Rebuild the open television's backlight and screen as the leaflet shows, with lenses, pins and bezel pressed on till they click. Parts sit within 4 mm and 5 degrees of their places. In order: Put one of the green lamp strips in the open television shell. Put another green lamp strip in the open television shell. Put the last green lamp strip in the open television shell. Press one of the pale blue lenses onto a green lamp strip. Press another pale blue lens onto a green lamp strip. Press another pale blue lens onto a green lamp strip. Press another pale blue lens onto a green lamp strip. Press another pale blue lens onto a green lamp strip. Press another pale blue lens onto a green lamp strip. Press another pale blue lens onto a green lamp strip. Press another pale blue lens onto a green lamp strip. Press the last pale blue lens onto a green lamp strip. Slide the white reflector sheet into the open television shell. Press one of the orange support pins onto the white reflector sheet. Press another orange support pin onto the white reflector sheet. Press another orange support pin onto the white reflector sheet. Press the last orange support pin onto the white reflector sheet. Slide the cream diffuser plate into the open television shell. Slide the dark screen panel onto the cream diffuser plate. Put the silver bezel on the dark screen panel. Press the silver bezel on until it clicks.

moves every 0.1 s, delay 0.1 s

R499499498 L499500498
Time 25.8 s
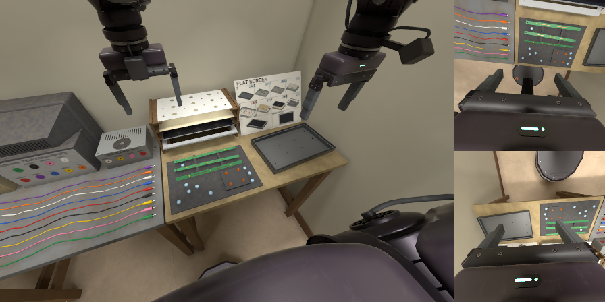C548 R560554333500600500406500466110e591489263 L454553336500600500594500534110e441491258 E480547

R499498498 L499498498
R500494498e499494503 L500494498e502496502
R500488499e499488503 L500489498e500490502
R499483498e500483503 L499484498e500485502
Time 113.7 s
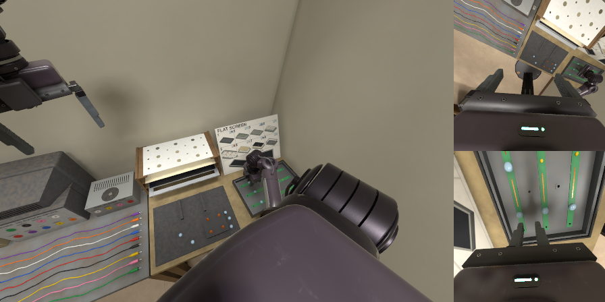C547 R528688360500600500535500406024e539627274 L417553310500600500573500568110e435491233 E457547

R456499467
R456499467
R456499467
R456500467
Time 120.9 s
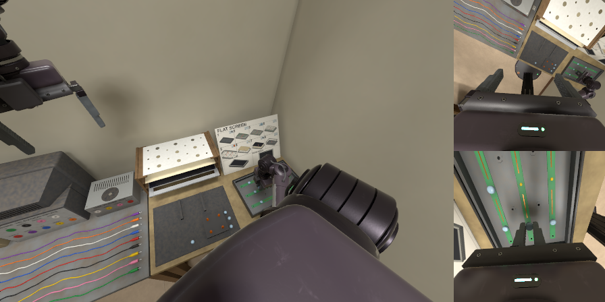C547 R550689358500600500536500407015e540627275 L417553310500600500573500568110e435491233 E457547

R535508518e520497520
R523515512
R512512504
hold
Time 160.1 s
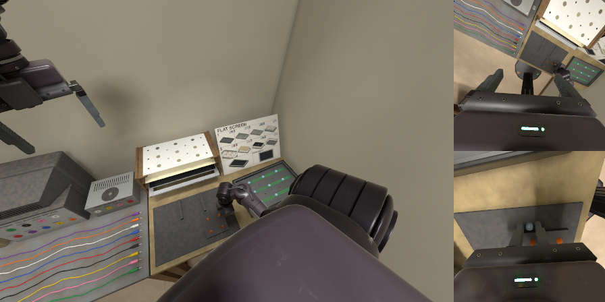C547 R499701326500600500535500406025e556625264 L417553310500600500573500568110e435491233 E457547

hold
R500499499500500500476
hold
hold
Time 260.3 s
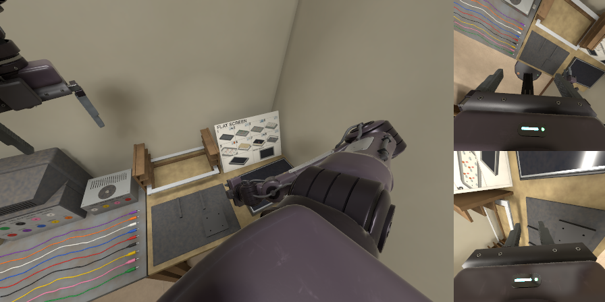C547 R495661339465578552531562428036e593580314 L417553310500600500573500568110e434491233 E457547

R456490491505504499500
R463492491504503499500
R467492493504502499500
R469492493503502500500
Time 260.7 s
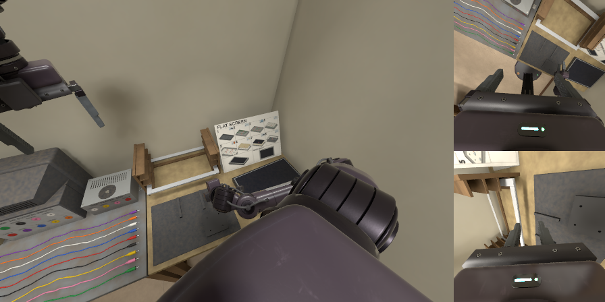C547 R477657336470575558528565430036e575599317 L417553310500600500573500568110e435491234 E457547

R471493492503503500500
R472493491504503499500
R470491492504502499500
R467491492504503499500e444484521
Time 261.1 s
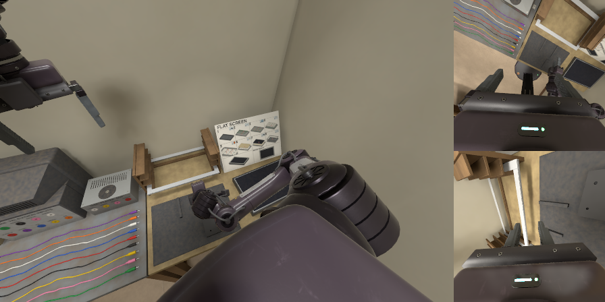C547 R464654333472573563527569432036e548597331 L417553310500600500573500568110e435491233 E457547

R470491491503503499500e455488512
R483493494502501500500
hold
hold
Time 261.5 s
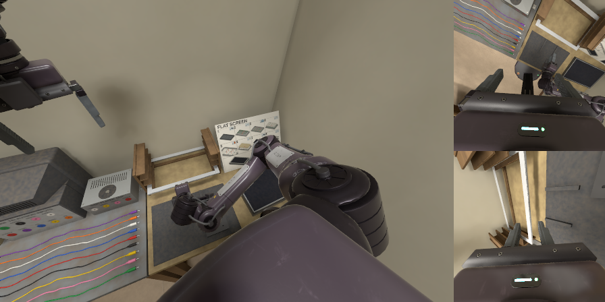C547 R455652331475570566525571434036e537593334 L418553310500600500573500568110e436491233 E457547

hold
hold
hold
hold
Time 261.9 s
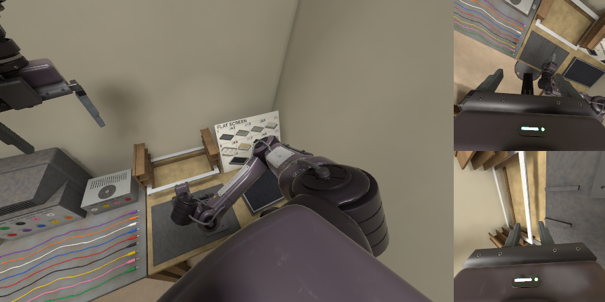C547 R454651331474571566525571434036e536593334 L418553310500600500573500568110e435491233 E457547

hold
hold
hold
hold
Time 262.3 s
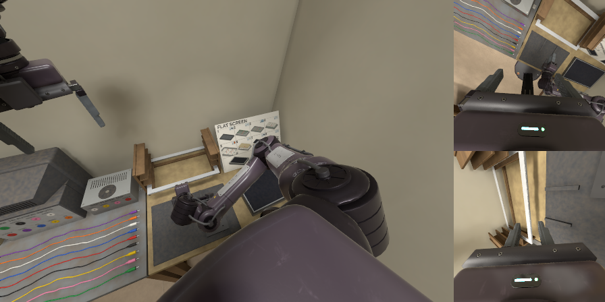C547 R454652331475571566525571434036e537593334 L418553310500600500573500568110e435491233 E457547

R497502501497500499500
R494505506493500497500
R496507510492500497500
R497507511493500497500
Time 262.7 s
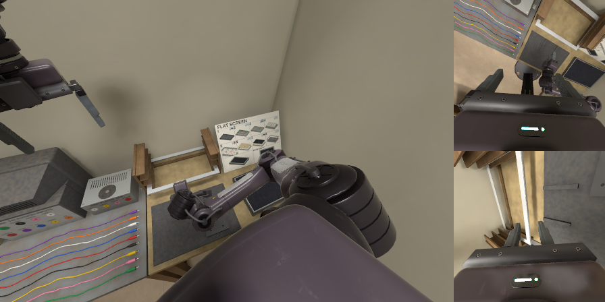C547 R453654334477577560527564428036e545607322 L418553310500600500573500568110e435491233 E457547

R496508513492500496500
R494509515490500496500
R495511517488501496500
R493513519486501495500
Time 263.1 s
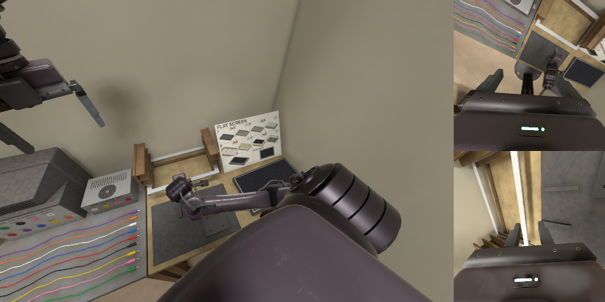C547 R450658341482587547531550419036e544621301 L417553310500600500573500568110e435491233 E457547

R492514522484500494500
R492514523483500494500
R491514523484501494500
R491514522484501493500
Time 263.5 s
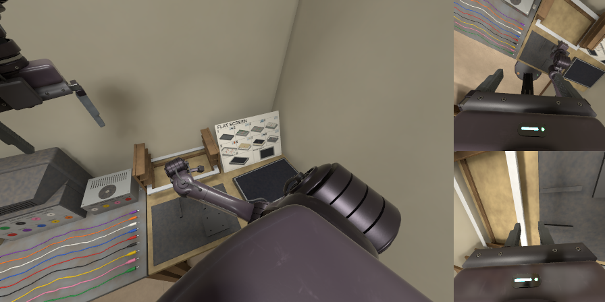C547 R447666351492597523534525409036e526623291 L418553310500600500573500568110e435491234 E457547

R492513521484500494500
R494515517486500495500
R496519512490500496500
R498521506495500498500
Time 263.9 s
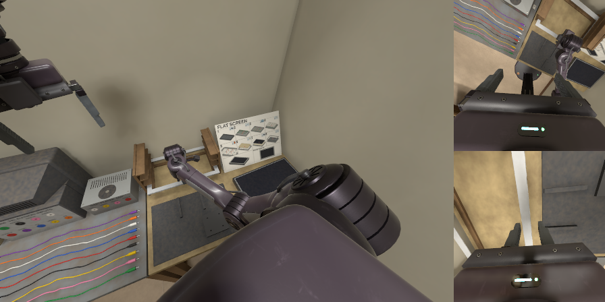C547 R444674359500600501536501407036e509616296 L418553310500600500573500568110e435491233 E457547

R499521501
R500513499
hold
hold
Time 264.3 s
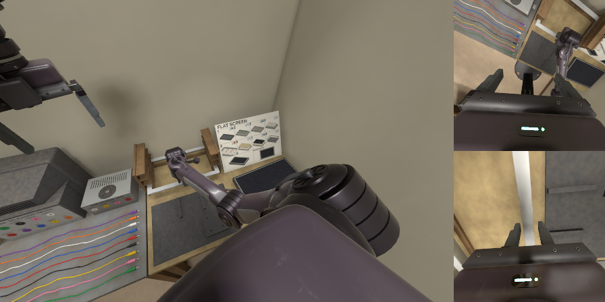C547 R443680360500600500535500407036e507615296 L418553310500600500573500568110e435491233 E457547

R501499500500500500464
hold
hold
hold
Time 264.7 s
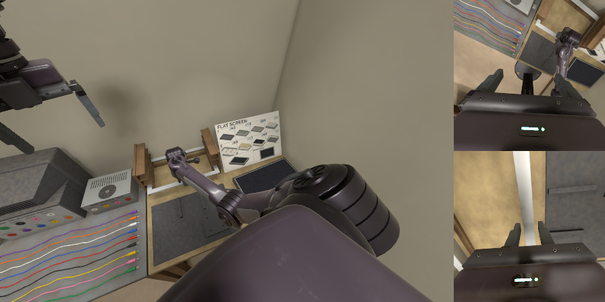C547 R444680360500600500536500407024e507615297 L418553310500600500573500568110e435491233 E457547

hold
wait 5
R501498500
hold
hold
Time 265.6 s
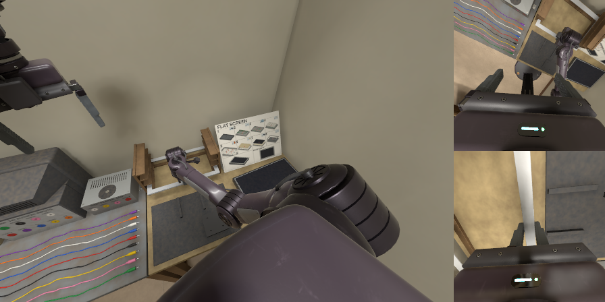C547 R444680360501600500536500407022e507615297 L418553310500600500573500568110e435491233 E457547

R501499499
hold
R502498496
R507496481
R514495464
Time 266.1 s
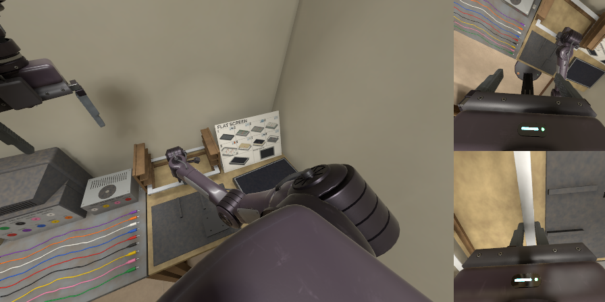C547 R444679359501600500535500406022e509617294 L418553310500600500573500568110e436491233 E457547

R518496453
R520496448
R520497447
R519498448e532508483
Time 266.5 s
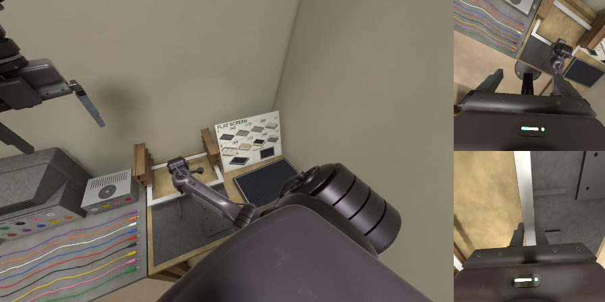C547 R452678339500600501535500406022e525625283 L418553310500600500573500568110e435491233 E457547

R519498448e532505487
R521498449e535504489
R526498453e538502490
R531496461e539499492
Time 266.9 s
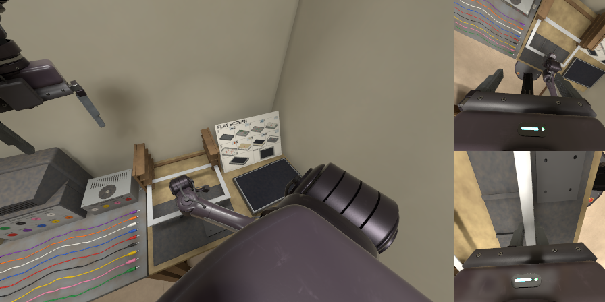C547 R461677316500600500535500406022e542627278 L418553310500600500573500568110e435491233 E457547

R540494484e537496491
R548494507e533495487
R551493519499501500500e528495482
R551493522e522494481
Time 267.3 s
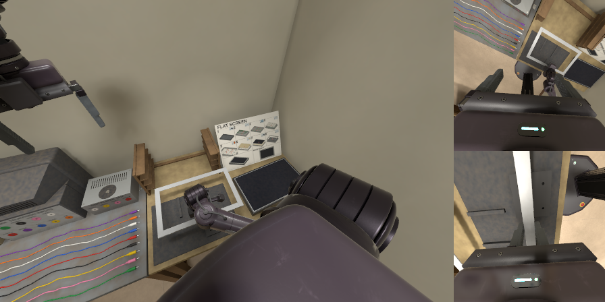C547 R479675313500600500535500407022e557625271 L417553310500600500573500568110e435491234 E457547

R550493522e517494479
R550494521e511494477
R551494520e505496477
R551495519500500500500e498497477
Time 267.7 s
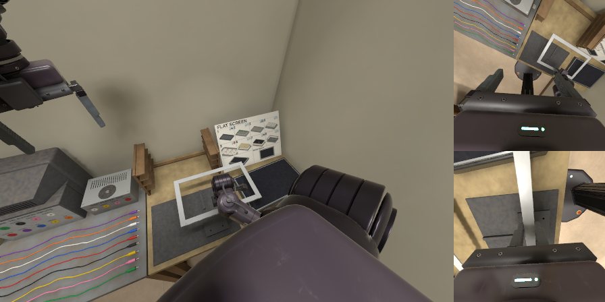C547 R501672322500600499535499406022e563622260 L417553310500600500573500568110e435491234 E457547

R551497518
R552498518500499499500
R553499517500498499500
R553499515
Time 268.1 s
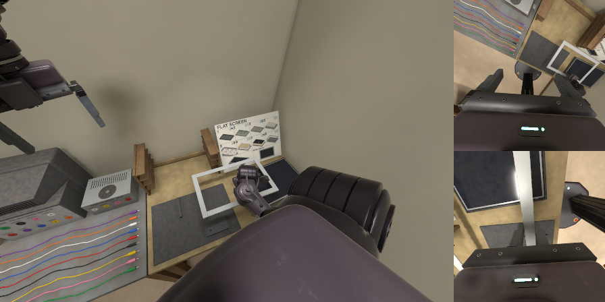C547 R524671330500600497536498407022e557622251 L417553310500600500573500568110e435491234 E457547

R552500513500499500500
R553502512499498500500e484505507
R553503512499498500500e488506514
R553503512500498500500e488507517
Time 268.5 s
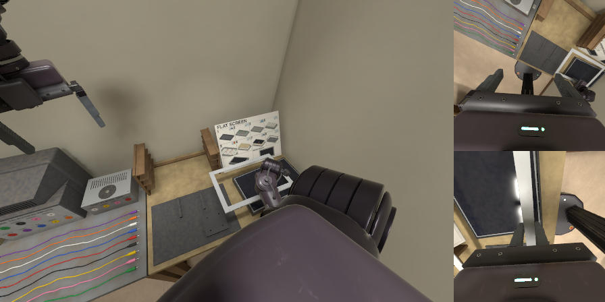C547 R548672336499600496539496408022e549624252 L417553310500600500573500568110e435491234 E457547

R553503512500498499500e486507519
R551504512500498499500e484506523
R539512508500499500500e484504521
R525520505500499500500e485503516
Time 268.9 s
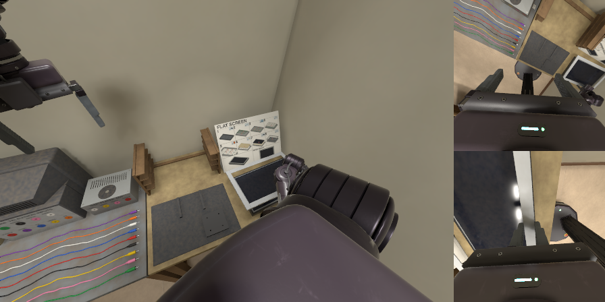C547 R571674341500600495542495409022e543626261 L417553310500600500573500568110e434491233 E457547

R511515502
hold
hold
hold
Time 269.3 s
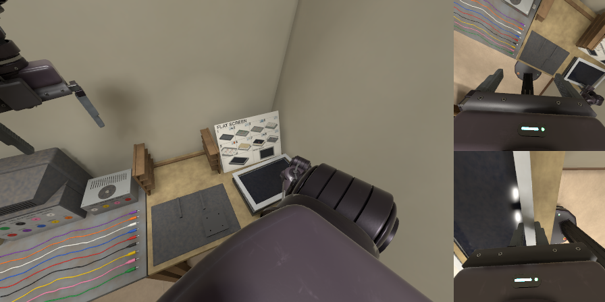C547 R575679342500600494542495410022e540627262 L417553310500600500573500568110e434491233 E457547

hold
hold
hold
R499499499
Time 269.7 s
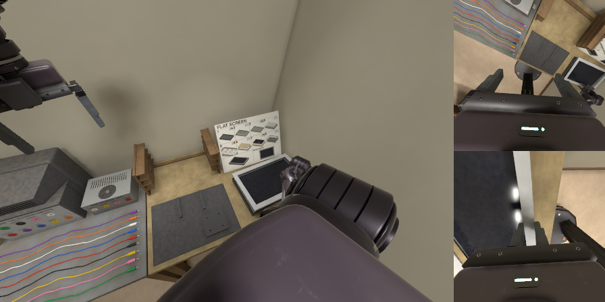C547 R575679342500600494542495410022e540627263 L417553310500600500573500568110e434491233 E457547

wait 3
R500499499
hold
hold
R500506499
R500512498
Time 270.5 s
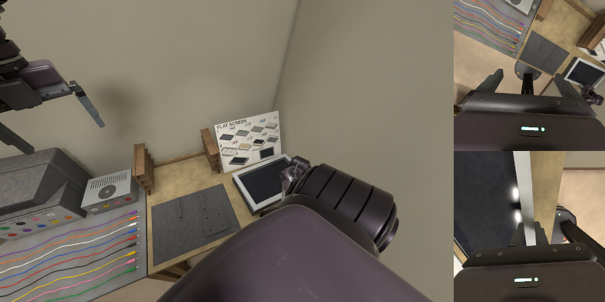C547 R575680343500600494542495410022e540627263 L417553310500600500573500568110e434491233 E457547

R499511497
R498507496
R498504494
R498500493
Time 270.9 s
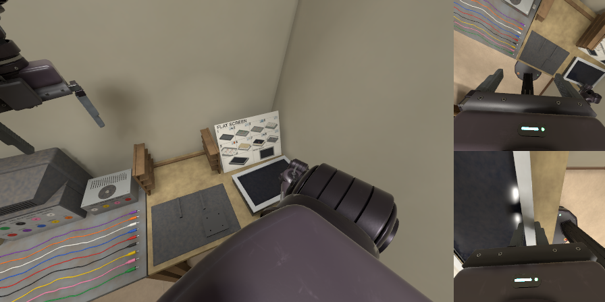C547 R575684342500600494542495410022e538627262 L417553310500600500573500568110e434491233 E457547

R498499495
R499499497
hold
hold
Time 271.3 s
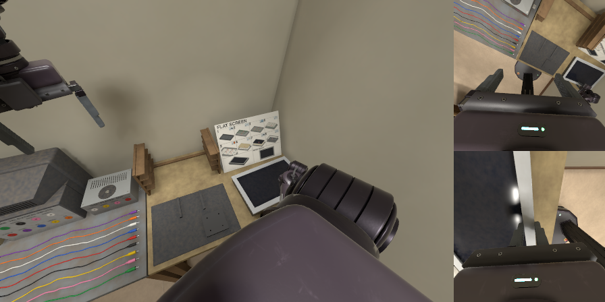C547 R574685340500600495542495410022e538627261 L417553310500600500573500568110e434491233 E457547

R500502498501500500500
R500505498502500499500
R500506498503500499500
R501505498503499500500
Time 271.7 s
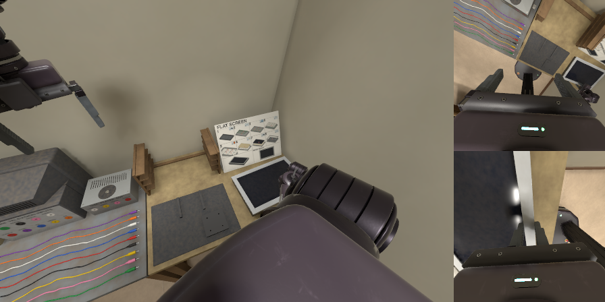C547 R574686340501600497542496409022e536627260 L417553310500600500573500568110e434491233 E457547

R501503498
hold
hold
R500499498500500500500
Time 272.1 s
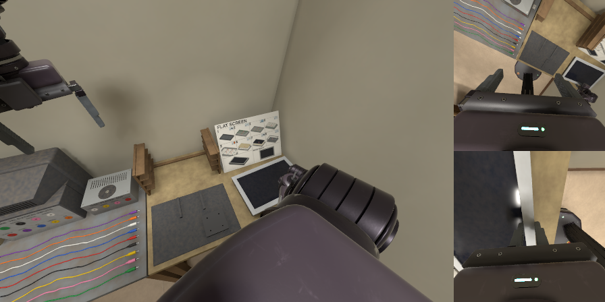C547 R574688340501600499542499409022e534626260 L417553310500600500573500568110e435491233 E457547

hold
R501499499
R501499501500500500510
hold
hold
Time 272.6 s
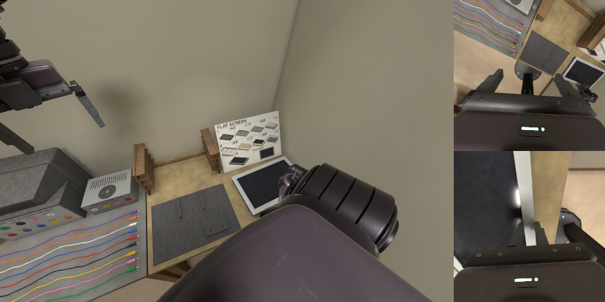C547 R574688341500600499543499410022e534627261 L417553310500600500573500568110e435491234 E457547

hold
hold
hold
R500498498
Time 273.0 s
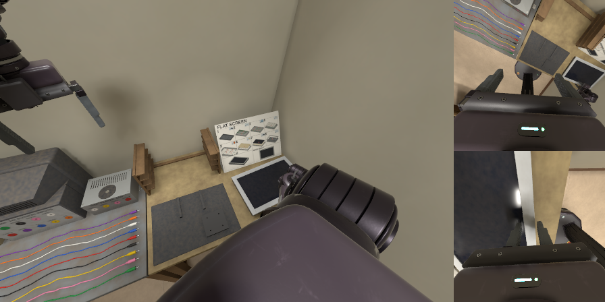C547 R575688341501600499542499409032e534627261 L417553310500600500573500568110e435491234 E457547

R500491498
R499485498
R499483499
R500486499
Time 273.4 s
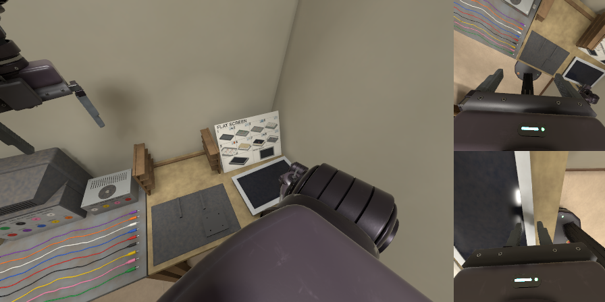C547 R574683341501600499542499409032e536626260 L417553310500600500573500568110e435491234 E457547

R500492499
R500497499
hold
hold
hold
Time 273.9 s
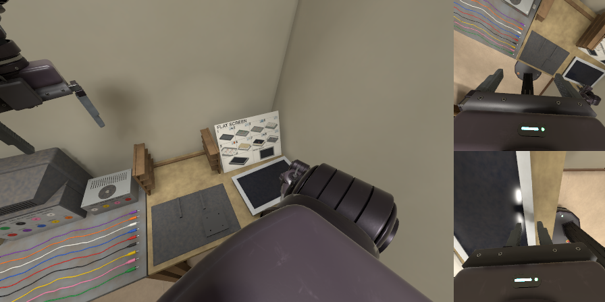C547 R574681341501600499542499409032e536626260 L417553310500600500573500568110e435491234 E457547

hold
R501499498
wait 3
R499499499 B500499499
R497499499500499500500 B500499498
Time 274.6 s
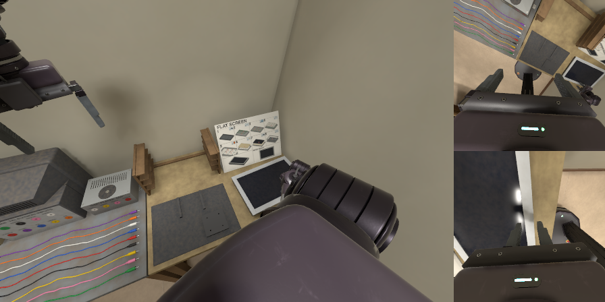C547 R575681341501600499542499409032e536626260 L417553310500600500573500568110e435491234 E457547

R496499500 B500499497
R494499500500499500500 B500498495
R492499500 B499497494
R490500501501498500500 B499496492
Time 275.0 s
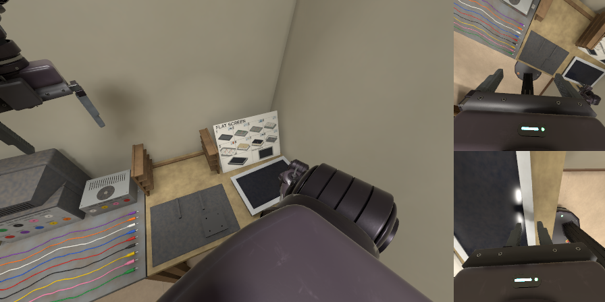C547 R572681341501600499544498410032e537626259 L417553310500600500573500568110e435491234 E457547

R489499501501498500500 B499496490
R486499501500498500500 B499495489
R484500501500497500500 B498494488
R483499501500497500500 B498494486
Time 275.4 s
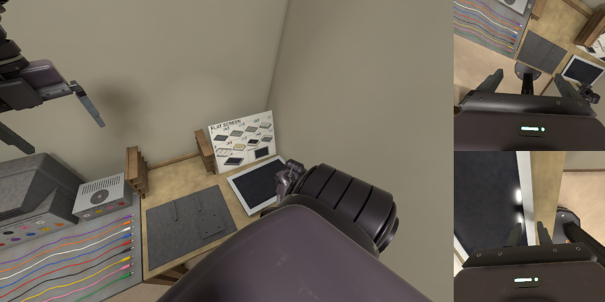C547 R567681342501600499547499412032e537626258 L417553310500600500573500568110e435491234 E457547

R481499501500497500500 B499494485
R479499501500497500500 B499493484
R477499501500496501500 B498492483
R477499501500496501500 B498492481
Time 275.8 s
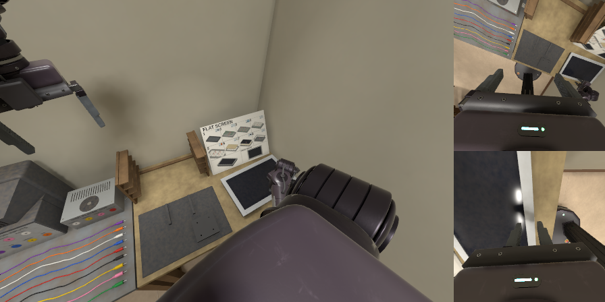C547 R558681343501600499551498414032e539626256 L417553310500600500573500568110e435491234 E457547

R476499501500496500500 B498491480
R475499500500496500500 B497491479
R473500500500496500500 B497491479
R472499499501496500500 B498490478
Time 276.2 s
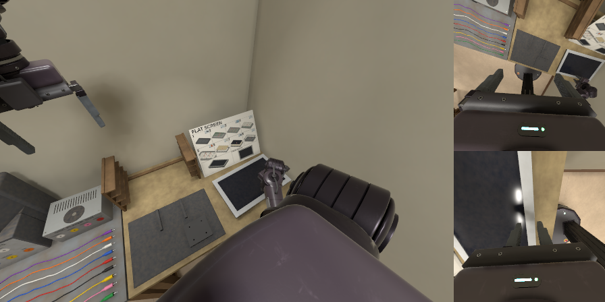C547 R547681344501600499556498417032e542625255 L417553310500600500573500568110e435491234 E457547

R471499499501495500500 B498490477
R470499499500495501500 B497490477
R470499498500495501500 B497490477
R470499497500495500500 B497489476
